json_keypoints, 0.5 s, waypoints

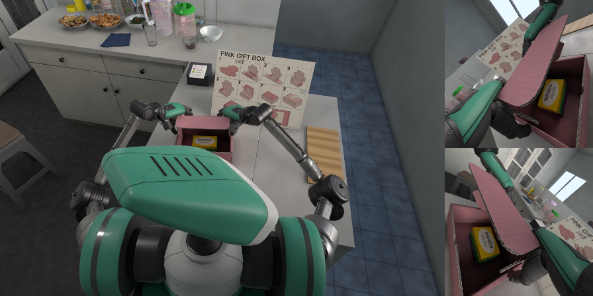R 634 -35 916, 17 15 -97, 72 66 23, 60, tips 15 12 125, 20 89 125, 4 85 125, -12 83 121, -27 85 109. L 632 142 915, 17 -15 -97, -73 64 -23, 66, tips 15 -7 124, 21 -88 126, 4 -87 125, -13 -88 122, -27 -88 110. Base. Camera -115 -34 1672, 64 1 -76, 5 -100 2
{"right": {"points": [613.3, -53.2, 1032.6, 605.6, -61.2, 906.6, 662.7, -8.7, 925.0], "thumb": [15.2, 12.5, 124.5], "index": [20.4, 89.2, 125.3], "middle": [4.1, 85.2, 125.4], "ring": [-12.4, 83.0, 121.4], "little": [-27.1, 85.0, 109.2]}, "left": {"points": [611.2, 159.7, 1032.3, 600.7, 169.7, 905.7, 663.3, 114.6, 925.1], "thumb": [14.7, -6.9, 124.5], "index": [20.7, -88.4, 125.5], "middle": [4.1, -86.7, 125.0], "ring": [-12.9, -87.9, 122.0], "little": [-26.7, -88.0, 109.5]}, "base": [0.0, 0.0, 0.000]}

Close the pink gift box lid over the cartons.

{"right": {"points": [586.9, -54.3, 1043.1, 579.1, -62.2, 916.2, 639.8, -5.7, 937.8], "thumb": [15.0, 6.1, 124.5], "index": [21.1, 86.2, 125.5], "middle": [4.1, 86.8, 125.4], "ring": [-12.4, 86.9, 121.4], "little": [-27.1, 89.0, 109.2]}, "left": {"points": [582.8, 154.8, 1041.9, 575.4, 162.8, 915.4, 636.0, 110.3, 935.6], "thumb": [14.7, -7.9, 124.6], "index": [21.5, -85.5, 125.1], "middle": [4.1, -86.5, 125.0], "ring": [-12.9, -87.8, 122.0], "little": [-27.2, -89.5, 109.0]}}
